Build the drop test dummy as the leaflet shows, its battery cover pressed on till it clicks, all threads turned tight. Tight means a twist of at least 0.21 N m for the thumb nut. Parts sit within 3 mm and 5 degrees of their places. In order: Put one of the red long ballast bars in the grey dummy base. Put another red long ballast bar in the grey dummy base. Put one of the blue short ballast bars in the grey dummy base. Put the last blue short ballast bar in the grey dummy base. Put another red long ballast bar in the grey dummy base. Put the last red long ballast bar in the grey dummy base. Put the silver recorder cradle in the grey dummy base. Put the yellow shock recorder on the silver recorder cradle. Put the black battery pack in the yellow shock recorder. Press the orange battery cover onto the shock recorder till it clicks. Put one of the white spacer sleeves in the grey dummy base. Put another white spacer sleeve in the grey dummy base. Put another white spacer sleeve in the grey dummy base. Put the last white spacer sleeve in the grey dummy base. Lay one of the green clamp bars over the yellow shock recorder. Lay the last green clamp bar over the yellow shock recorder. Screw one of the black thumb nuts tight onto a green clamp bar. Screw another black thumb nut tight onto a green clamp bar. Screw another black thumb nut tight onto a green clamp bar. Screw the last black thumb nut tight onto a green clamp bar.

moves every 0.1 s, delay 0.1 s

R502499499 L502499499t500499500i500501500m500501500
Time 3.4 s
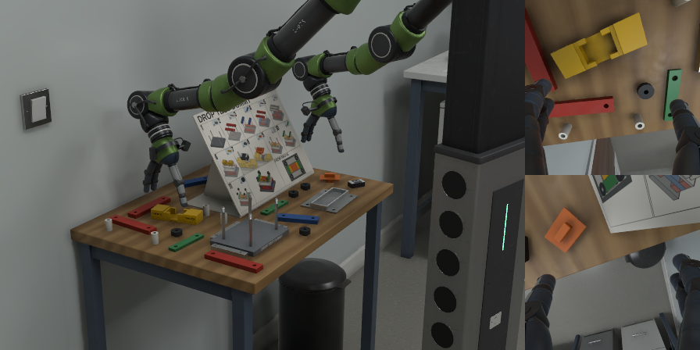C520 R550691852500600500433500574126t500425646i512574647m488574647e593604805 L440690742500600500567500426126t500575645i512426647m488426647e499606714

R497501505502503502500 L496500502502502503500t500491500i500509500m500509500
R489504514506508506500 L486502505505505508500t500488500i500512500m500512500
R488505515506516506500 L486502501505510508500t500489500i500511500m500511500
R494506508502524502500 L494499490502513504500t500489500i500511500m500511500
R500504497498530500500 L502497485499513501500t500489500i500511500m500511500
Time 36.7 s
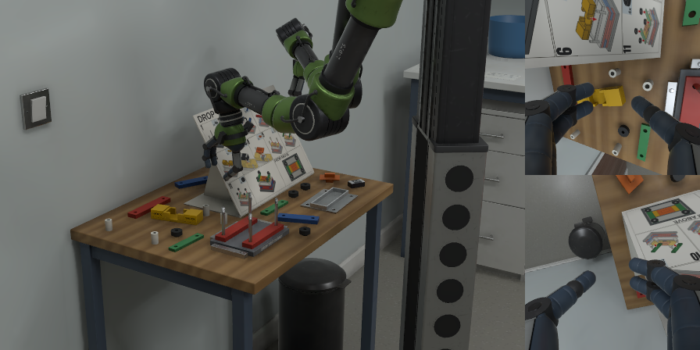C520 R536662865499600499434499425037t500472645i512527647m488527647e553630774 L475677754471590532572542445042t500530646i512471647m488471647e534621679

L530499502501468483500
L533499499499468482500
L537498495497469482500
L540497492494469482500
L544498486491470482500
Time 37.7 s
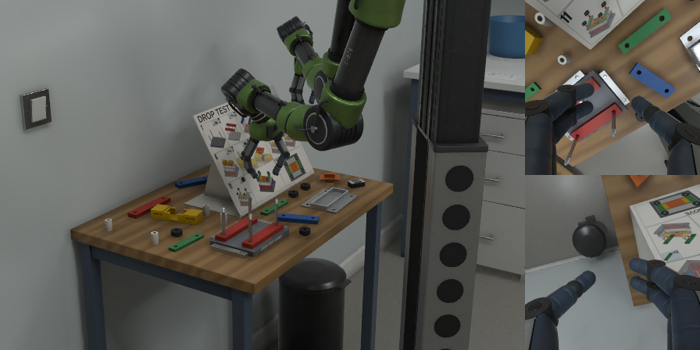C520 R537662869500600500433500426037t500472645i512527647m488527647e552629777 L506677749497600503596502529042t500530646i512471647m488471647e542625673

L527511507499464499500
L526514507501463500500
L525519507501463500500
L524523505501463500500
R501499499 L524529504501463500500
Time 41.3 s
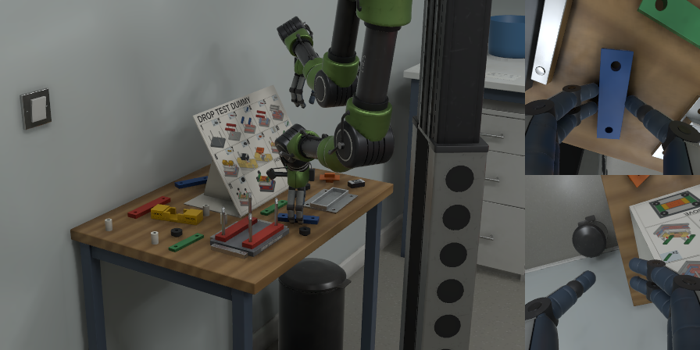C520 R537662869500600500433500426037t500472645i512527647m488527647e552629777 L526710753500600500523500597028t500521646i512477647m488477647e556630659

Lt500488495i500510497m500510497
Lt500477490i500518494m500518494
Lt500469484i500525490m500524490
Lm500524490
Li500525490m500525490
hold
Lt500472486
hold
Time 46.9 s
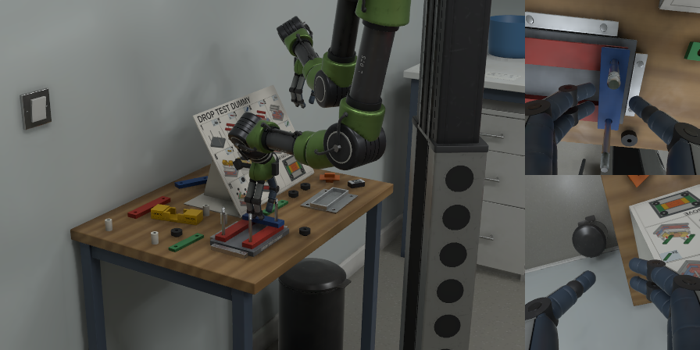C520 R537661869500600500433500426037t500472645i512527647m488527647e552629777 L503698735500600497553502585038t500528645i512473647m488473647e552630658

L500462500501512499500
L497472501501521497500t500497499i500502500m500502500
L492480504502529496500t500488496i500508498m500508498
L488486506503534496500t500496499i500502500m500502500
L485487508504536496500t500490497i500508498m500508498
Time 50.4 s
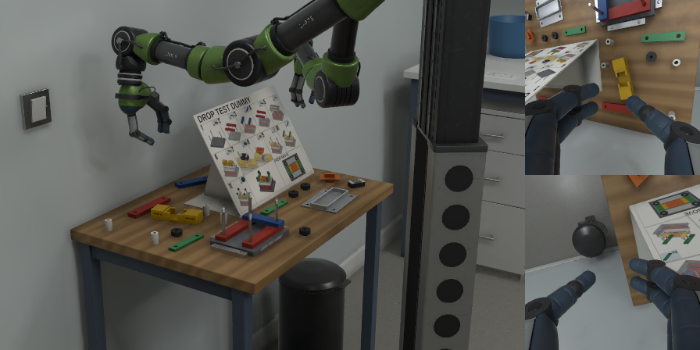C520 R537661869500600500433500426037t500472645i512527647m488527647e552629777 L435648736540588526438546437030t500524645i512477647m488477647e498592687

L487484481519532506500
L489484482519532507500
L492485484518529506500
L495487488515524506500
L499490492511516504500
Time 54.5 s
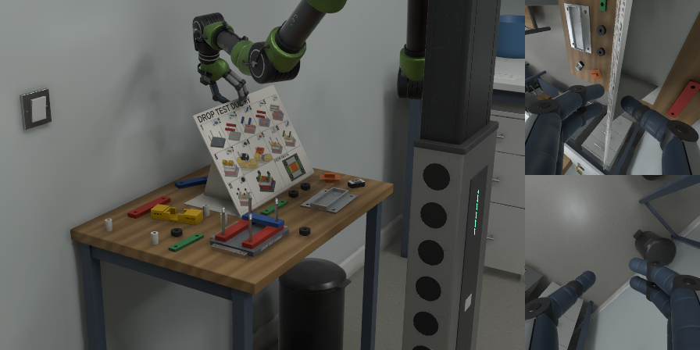C520 R646661880500600500403500475037t500472645i512527647m488527647e608629795 L484650821555583500426549545019t500518645i512483646m488483646e510603738

Lt500496500i500504500m500504500
L500500498t500495500i500505500m500505500
R500499498 Lt500495500i500505500m500505500
Lt500496500i500505500m500505500
Lt500495500i500505500m500505500
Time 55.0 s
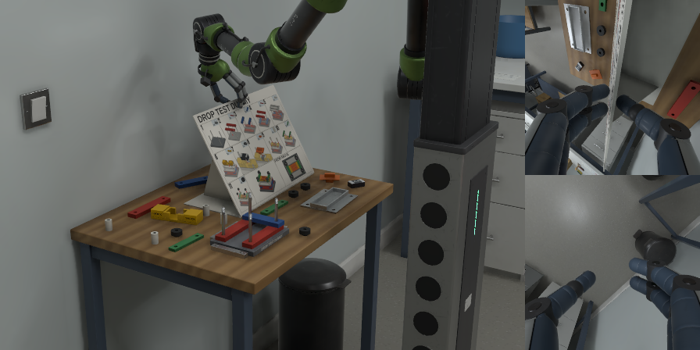C520 R646661880500600500403500475037t500472645i512527647m488527647e608629795 L484651821555583500426549545007t500512645i512489647m488489647e510604738

L501498498t500495500i500505500m500505500
L505496495502500502500t500495500i500505500m500505500
L511493492503500504500t500494497i500506497m500506497
L519489487505500507500t500482490i500514493m500514493
L525486483506500510500t500473482i500521488m500521488
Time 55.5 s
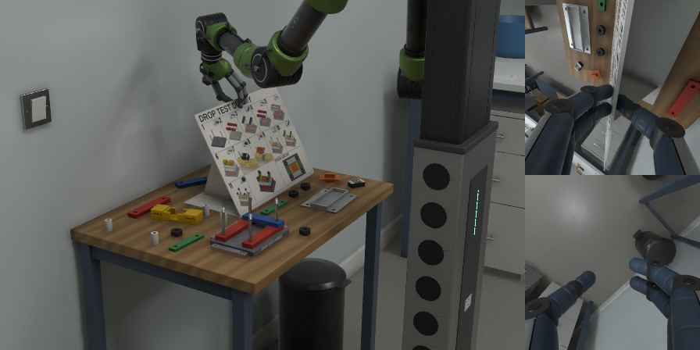C520 R646662880500600500403500475037t500472645i512527647m488527647e608629795 L486649819553585502424546546000t500509646i512493647m488493647e512606736

L531484480508500512500t500472481i500522487m500522487
L534483477508500513500t500472482i500523487m500523487
L536484477509500514500
L535486477508500513500
L532489479508500512500
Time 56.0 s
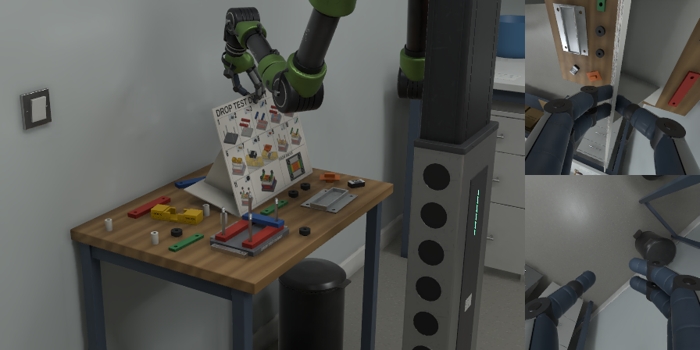C520 R646661880500600500403500475037t500472645i512527647m488527647e608629795 L498644812537592512418526550000t500507644i512494646m488494646e524618724

L527491482506500510500
L519488487504500507500
L510483493
L503476497
L500470498
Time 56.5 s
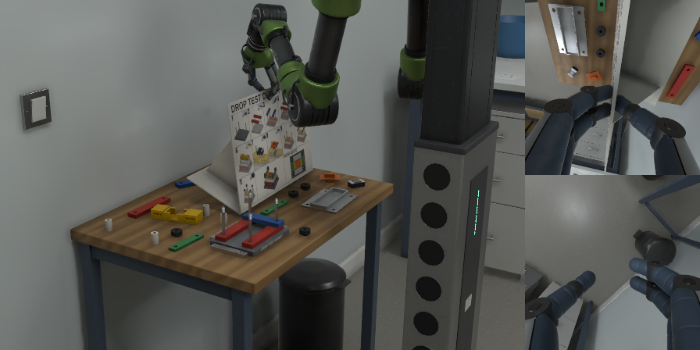C520 R646661880500600500403500475037t500472645i512527647m488527647e608629795 L507639806526595519415513551000t500507644i512494646m488494646e532624714

L500466498
L499466496
L490474487
L477483477500499500500
L467491468500498500500
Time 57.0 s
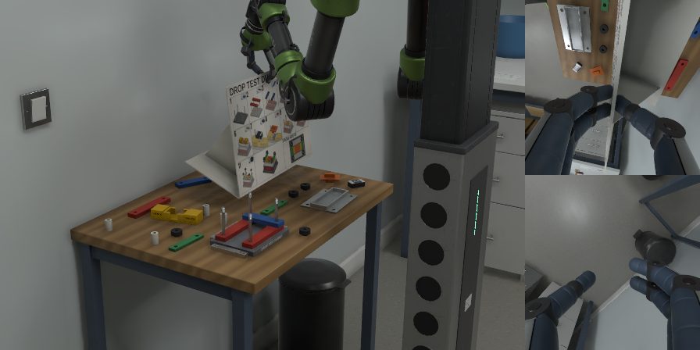C520 R646662880500600500403500475037t500472645i512527647m488527647e608629795 L505627805526595519415513551000t500507644i512494646m488494646e530622719

L462494465
L461495464500498500500
L462494464500498500500
L463493463500498500500
L464493462500498500500
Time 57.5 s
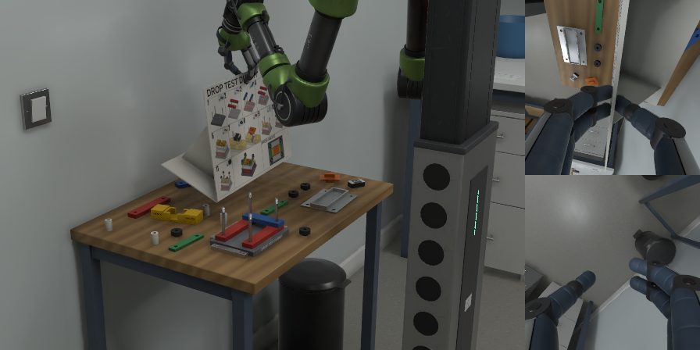C520 R646661880500600500403500475037t500472645i512527647m488527647e608629795 L489625791526595520414513549000t500507644i512494646m488494646e525623714

L465493460500498500500
L466494459500498501500
L467493458500497501500
L468493458
L470493457500497500500
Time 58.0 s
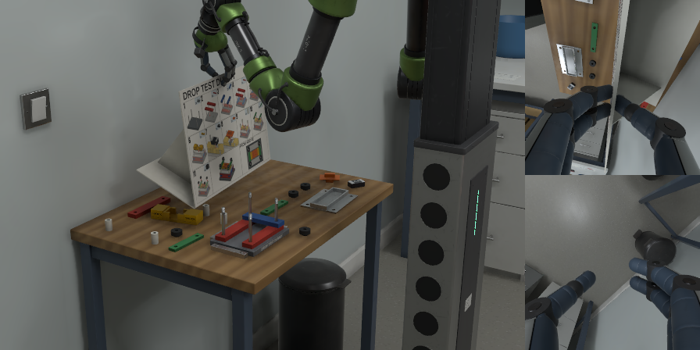C520 R646661880500600500403500475037t500472645i512527647m488527647e609629795 L475622775525595521412513546000t500507644i512494646m488494646e521624708

L471493456
L472494455500497500500
L473493454
L475493453500497500500
L476493453500496500500
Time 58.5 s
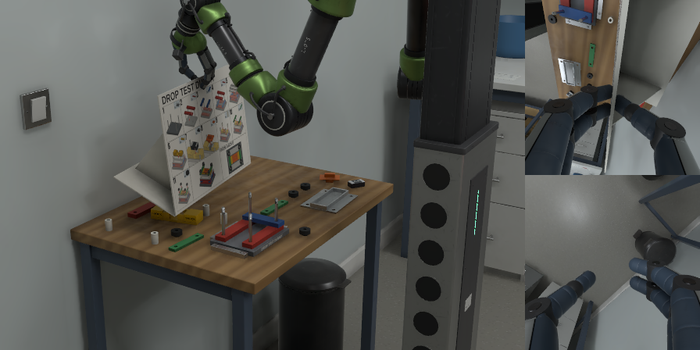C520 R646661880500600500403500475037t500472645i512527647m488527647e609629795 L463620757525594522411513543000t500507644i512494646m488494646e516625701

L478494452500496501500
L479494451499495501500
L480494451499495501500
L481493451500494500500
L482493450500493500500
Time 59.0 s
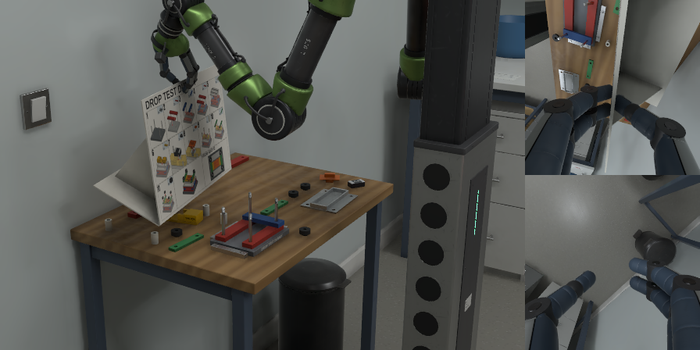C520 R646661880500600500403500475037t500472645i512527647m488527647e609629795 L453618738523595523408513537000t500507644i512494646m488494646e513625695

L482493450500492500500
L482494450500490500500
L481494451500489500500
L479494452500487500500
L477493454499486500500
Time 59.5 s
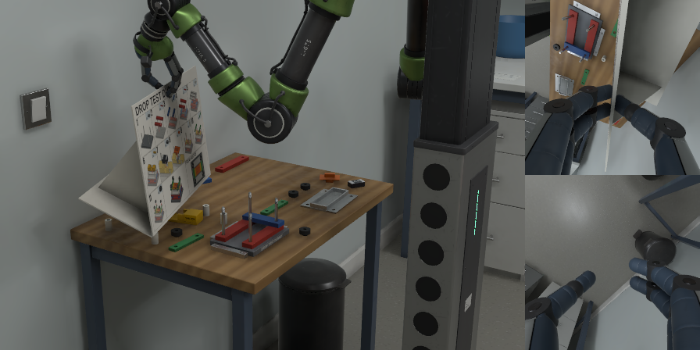C520 R646661880500600500403500475037t500472645i512527647m488527647e609629795 L445616718520594526404513524000t500507644i512494646m488494646e509624688

L477494462499487500500
L480494471499490501500
L487496482500494501500
L494497491500497501500
hold
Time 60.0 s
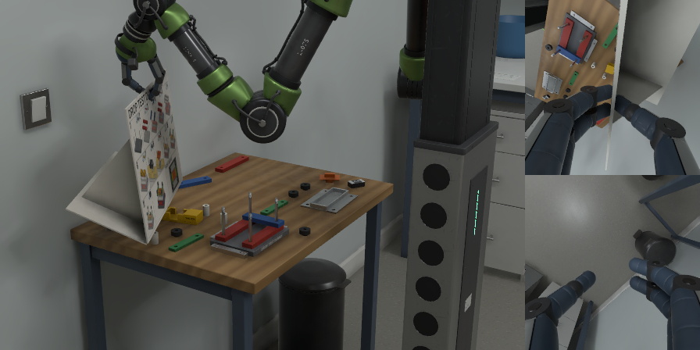C520 R646661880500600500403500475037t500472645i512527647m488527647e609629795 L437614705516595529401513510000t500507644i512494646m488494646e504622683

hold
hold
hold
R487503497500496500500t500498500i500502500m500502500
R471506495500491500500
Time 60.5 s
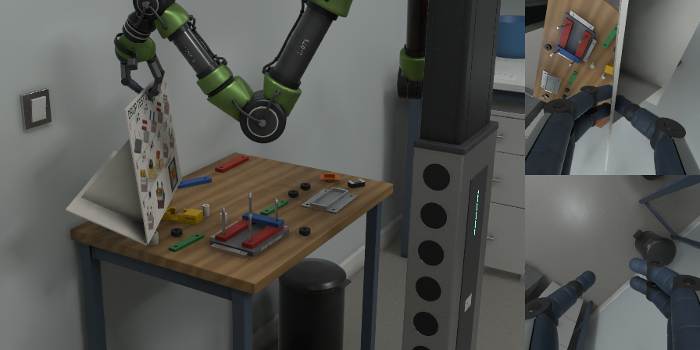C520 R646661880500600500403500475037t500472645i512527647m488527647e609629795 L437614705515595528401513509000t500507644i512494646m488494646e504622683

R452511493500486500500t500498500m500502500
R439513491500482500500
R432515490500479500500
R429516489500477500500
R429516489500477501500
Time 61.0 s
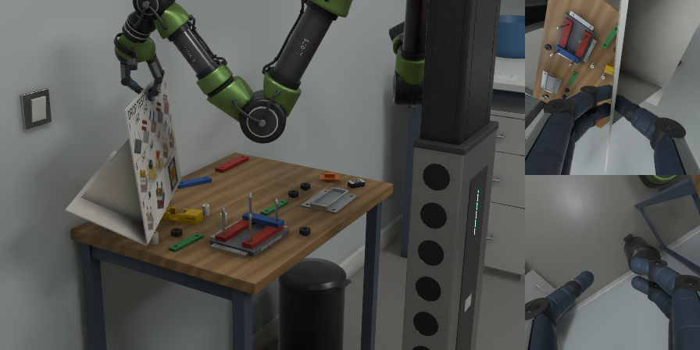C520 R624666877501600500411501454041t500470645i512528647m488529647e604631786 L437614705515595528401513509000t500507644i512494646m488494646e504622683

R429516489500477501500
R429516490500476501500
R429516490500476501500
R429517490500476501500
R428517490500476501500
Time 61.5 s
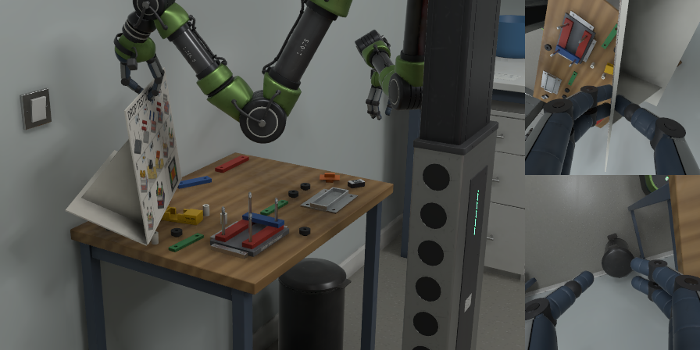C520 R594673873501600500432501427042t500470645i512528647m488529647e602631778 L437614705515595528401513509000t500507644i512494646m488494646e504622683

R428517490500476501500
R428516490500476501500 Lt500473483
R429516490500476501500
R429516490500477501500
R429516491500478502500
